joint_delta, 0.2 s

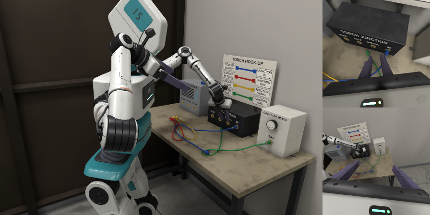R joints 98 61 -19 139 -67 89 66, 292 -130 1285, 62 61 -50, 55 -79 -29, 128. L joints -54 139 33 105 75 -68 -52, 525 406 935, 29 49 -82, 91 -41 8, 28. Torso joints 358. Base. Camera 411 -998 1470, -19 93 -33, 98 21 1

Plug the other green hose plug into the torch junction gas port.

L503515496519513452598500
